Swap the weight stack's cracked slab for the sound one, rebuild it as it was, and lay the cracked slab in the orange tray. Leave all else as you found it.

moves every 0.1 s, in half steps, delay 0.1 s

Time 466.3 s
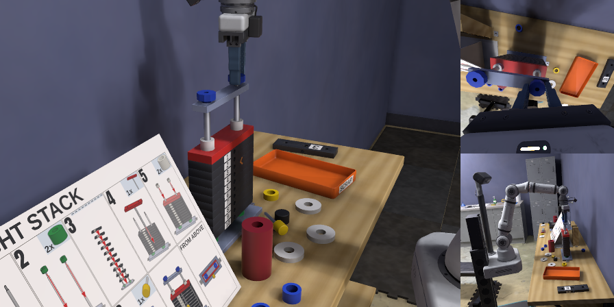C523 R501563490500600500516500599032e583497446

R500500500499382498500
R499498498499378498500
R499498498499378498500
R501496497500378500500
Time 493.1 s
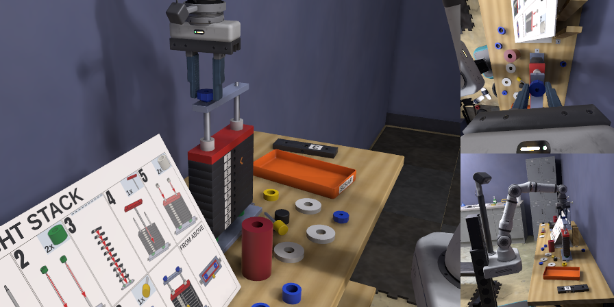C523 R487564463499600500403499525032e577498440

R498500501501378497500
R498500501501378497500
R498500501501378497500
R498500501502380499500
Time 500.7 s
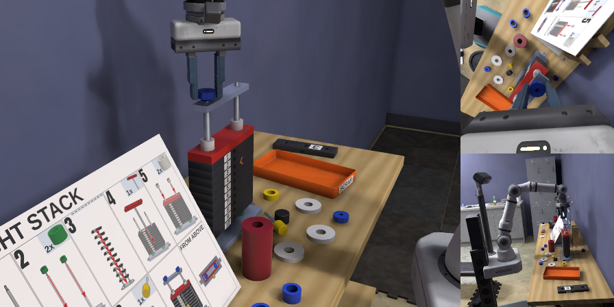C523 R487564463499600500411499454033e577498440

R498494501502380499500
R498494501502380499500
R498494501502378499500
R498494501503378501500
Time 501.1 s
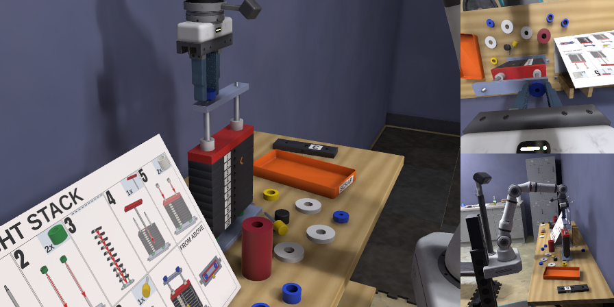C523 R487563463500600499474499403033e577498440

R498494501503378501500
R498494501503378501500
R497494499503378501500
R497494499503380501500
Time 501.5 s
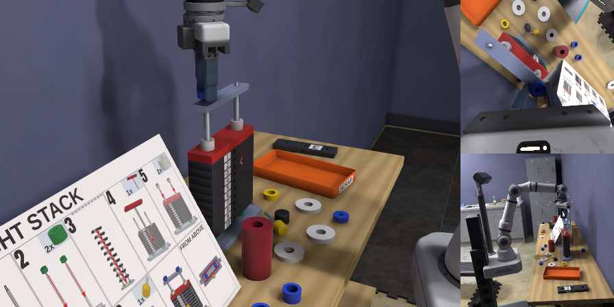C523 R487563463500600499555499416033e577498440

R497494499503380501500
R497494499503378501500
R497494499501378502500
R499494498500378500500
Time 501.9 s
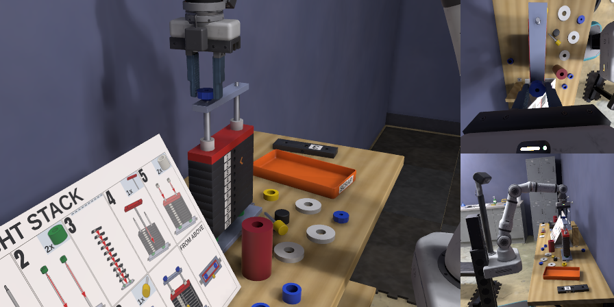C523 R487563463500600500599500484033e577498440

R499494498500380500500
R499494498500380500500
R499494498500380500500
R500494500500388500500
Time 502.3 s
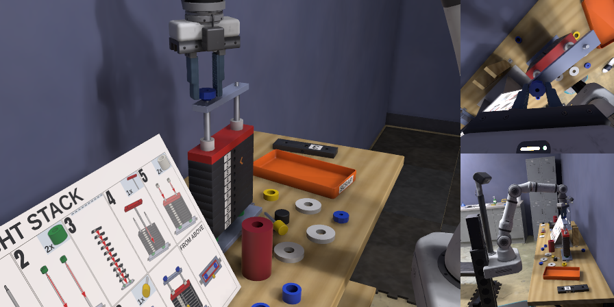C523 R487563463500600500578500562033e577498440

R500494500500426500500
hold
hold
hold
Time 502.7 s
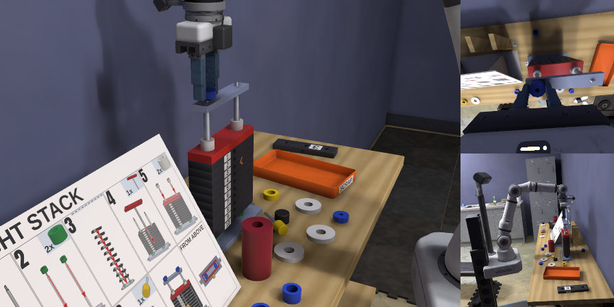C523 R487563463500600500545500589033e577498440

R500500500500500500500
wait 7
R500498500500502500510
R500496500500502500509
R500494500500504500500
R500494500500514500500
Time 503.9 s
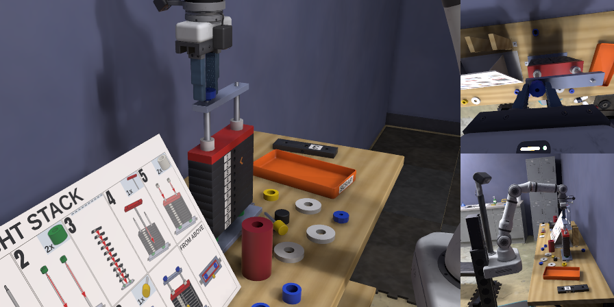C523 R487563463500600500546500589033e577498440

R500494500500550500500
R502496499500588500500
R500502500500612500500
R500502500500620500500
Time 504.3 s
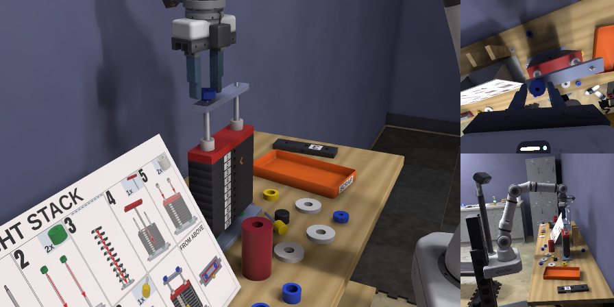C523 R487563463500600500578500563042e577498440

R500500500501622502500
R502500499501622502500
R502500499500620500500
R500500500498620501500
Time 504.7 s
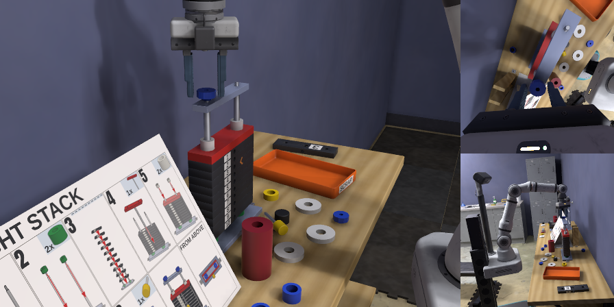C523 R487563463499600501600501495042e577498440

R498500501498622501500
R500500500501622502500
R500500500500622500500
R500500500500620500500
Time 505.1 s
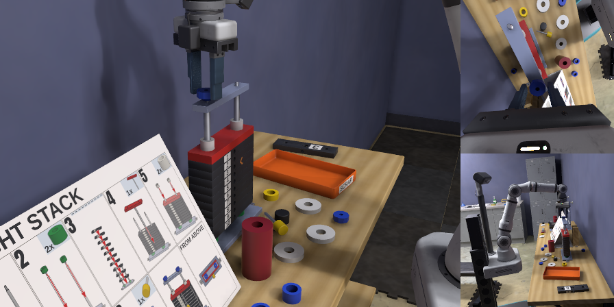C523 R487563463500600500563501423042e577498440

R501500502498620501500
R502500499499620503500
R502500499501622502500
R500500500500622500500
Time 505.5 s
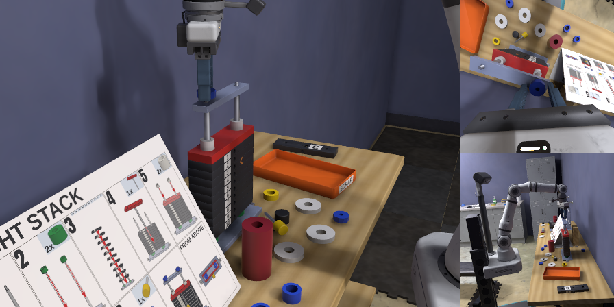C523 R487563463499600500475500403042e577498440

R498500501498622501500
R500500500498620501500
R502500499501620502500
R500500500501620502500
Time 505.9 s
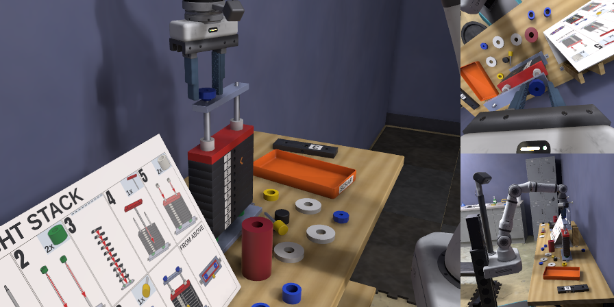C523 R487563463500600500412500453042e577498440

R500500500501622502500
R500500500498622501500
R500500500498622501500
R500500500498620501500
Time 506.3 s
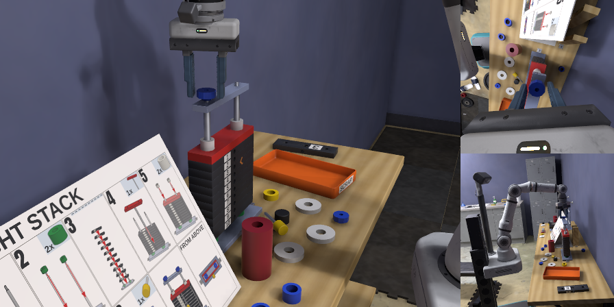C523 R487563463500600500406500534042e577498440

R500500500501620502500
R500500500501620502500
R500500500501620502500
R501500502498610501500
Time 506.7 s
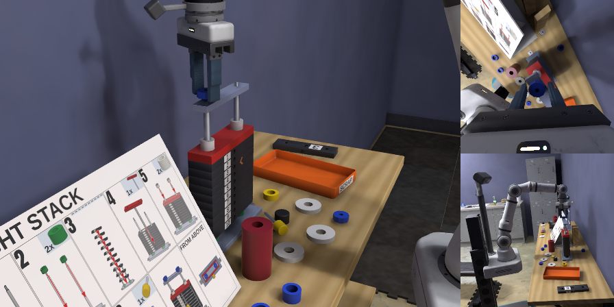C523 R487563463500600501462499592042e577498440

R500500500500572500500
R500500500500530500500
R500500500500506500500
hold
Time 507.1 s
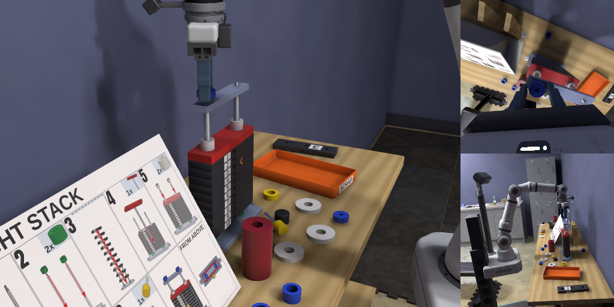C523 R487563463500600501503499600042e577498440

hold
hold
R501498497500498500460
R502498499500496500460
R500500500500494500460
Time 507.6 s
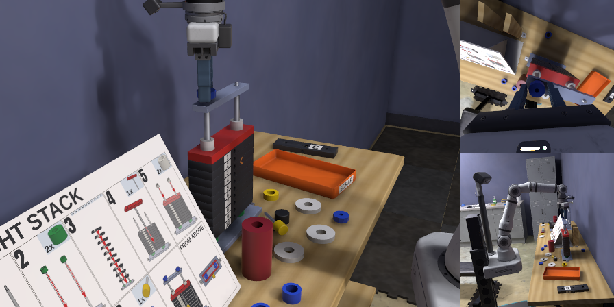C523 R487563463500600500503500600042e577498440

R500500500500486500462
R500500500500450500500
R500500500500410500500
R500500500500386500500
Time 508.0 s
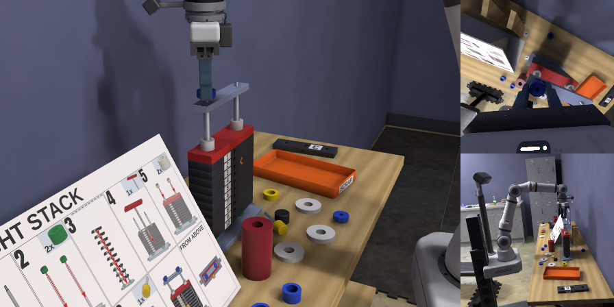C523 R487563463500600500480500598033e577498440

R500500500502380499500
R500500500502378499500
R498498501502378499500
R498496501502378499500
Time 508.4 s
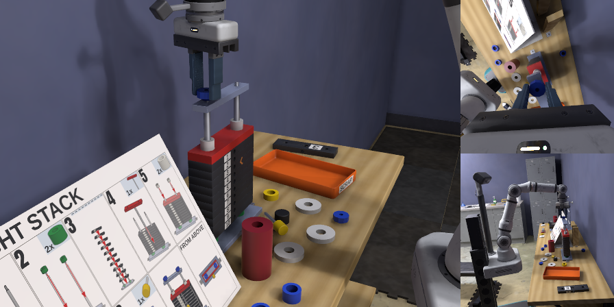C523 R487563463499600500415499552033e577498440

R498496501502380499500
R498496501501380497500
R498496501501378497500
R498496501502378499500
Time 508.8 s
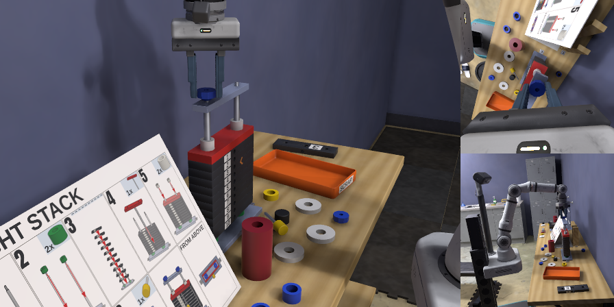C523 R487563463500600500404500472033e577498440

R498496501502378499500
R498496501502380499500
R498496501502380499500
R498496501502378499500
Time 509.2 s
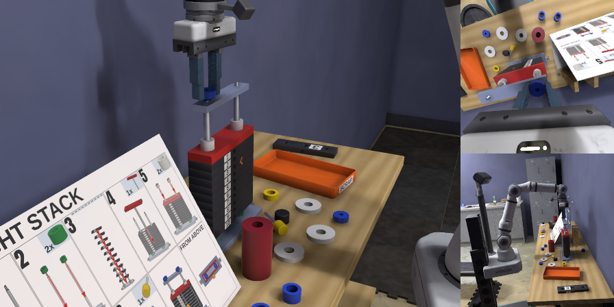C523 R487563463499600500456499410033e577498440

R498496501502378499500
R498496501502378499500
R498496501502380499500
R498496501502378499500
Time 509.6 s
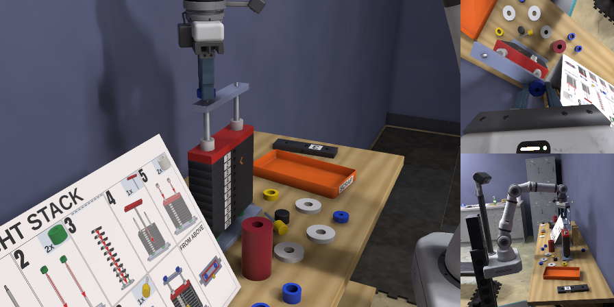C523 R487563463500600499537500407033e577498440

R498496501503378501500
R498496501503378501500
R500496500502380499500
R500498500500380500500
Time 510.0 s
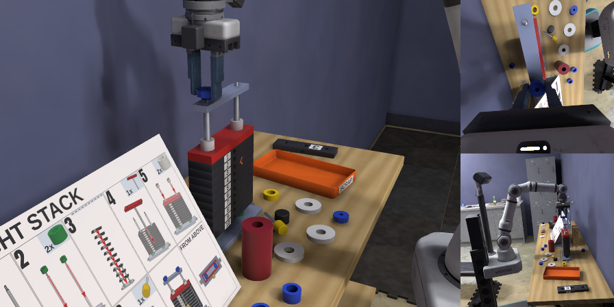C523 R487563463500600501594501466033e577498440

R500500500500388500500
R500500500500426500500
R500500500500468500500
hold
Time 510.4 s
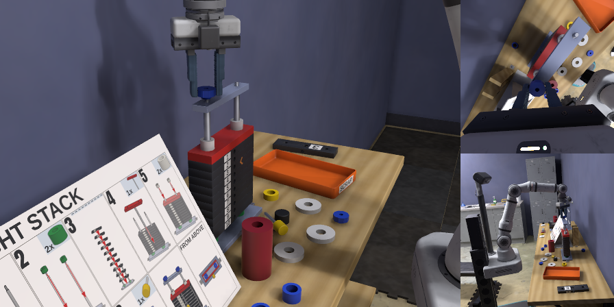C523 R487563463499600500596501528033e577498440

hold
hold
R500484500
R503466501500502500500
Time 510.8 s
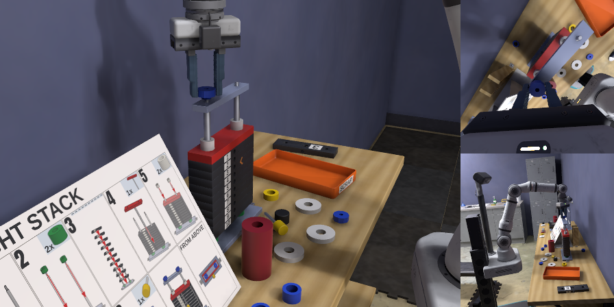C523 R487563463499600500596501529032e577498440

R513452504500508500500
R527452509500516500500
R546474515500526500500
R559502519500534500500
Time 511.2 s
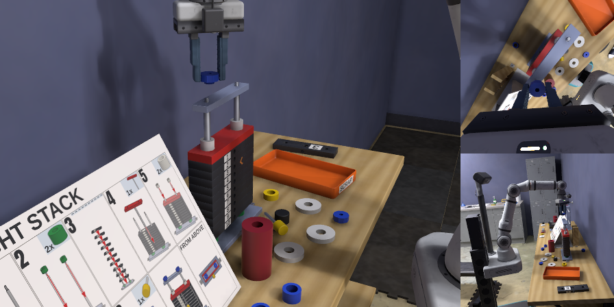C523 R490554464499600500598501521032e582497439

R566528524499540498500
R567538526499542498500
R566544524502542499500
R566544524502540499500
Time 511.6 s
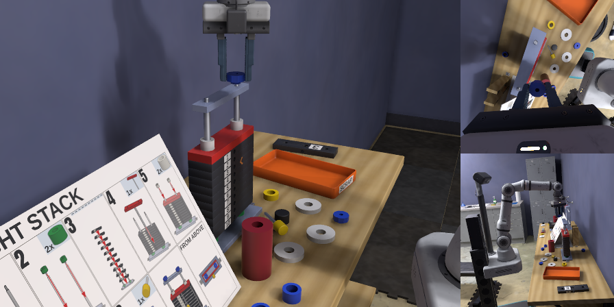C523 R503559469500600500600500494032e592494438

R563546526500540500500
R560550530500540500500
R559552528500540500500
R561552527500540500500
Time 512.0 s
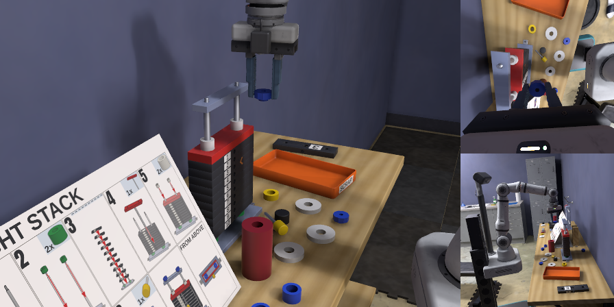C523 R514568474499600500595501470032e598493436

R559552528500542500500
R558552529500542500500
R558552529500540500500
R559554528502540499500
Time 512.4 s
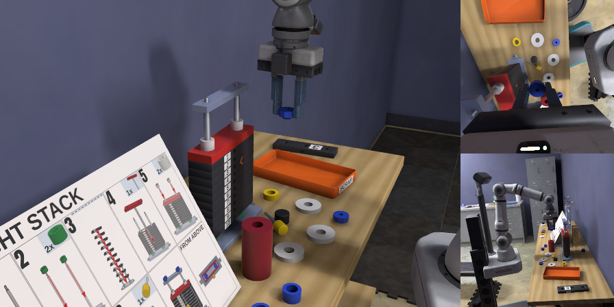C523 R527580480499600500581501441032e604493435

R559552528502540499500
R558552529500540500500
R558552531500540500500
R558554531500542500500
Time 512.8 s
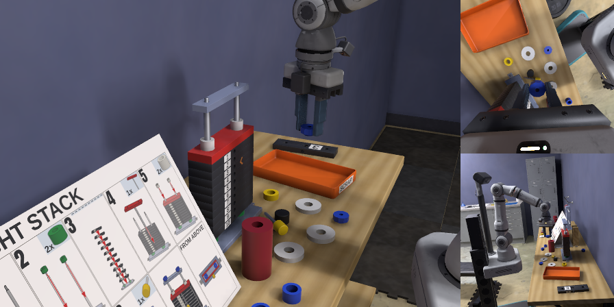C523 R539591486499600500561501421032e606493434

R559552528500542500500
R559554528500540500500
R558554529502540499500
R558556529501540497500
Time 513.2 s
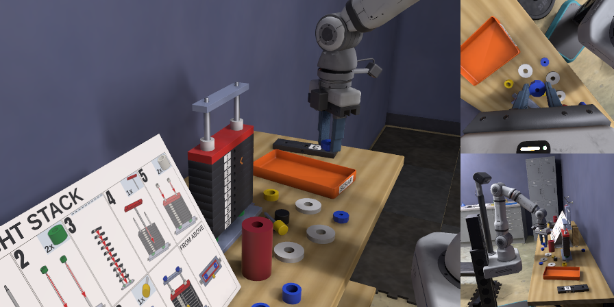C523 R551602492499600500536500407032e605493436

R558558529500542500500
R557564527500540500500
R550580524500536500500
R541596519502528499500
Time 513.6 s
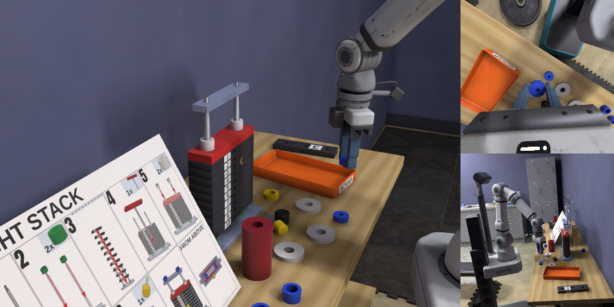C523 R562614498499600500509500400032e602494443

R524602512500518500500
R510596506
R503576501
R500554500
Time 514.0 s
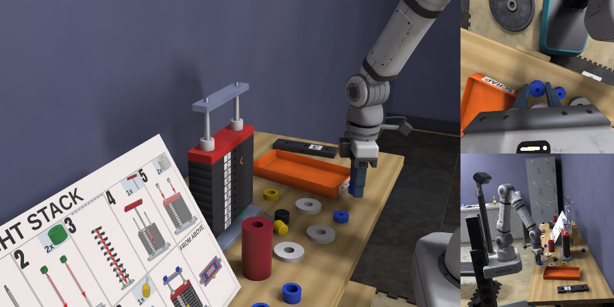C523 R567634500499600500498500400032e593498459

R500528500
hold
R500502500
hold
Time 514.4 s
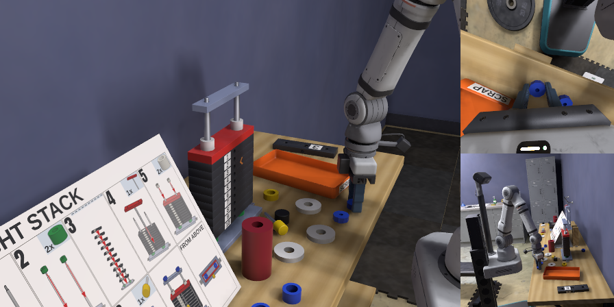C523 R567639500499600500498500400032e591499462

hold
R500500500
hold
hold
hold
R500500500500500500518
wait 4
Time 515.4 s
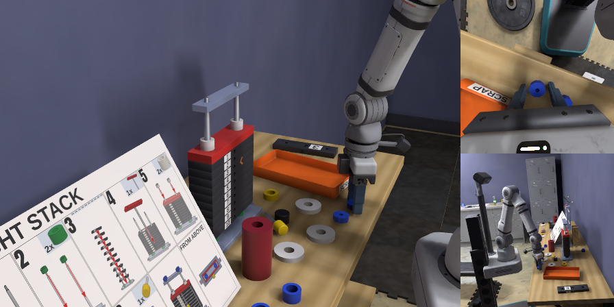C523 R567639500499600500498500400050e591499461

hold
R500492500
R500472500
R497444499502502499500
R492412497502506499500
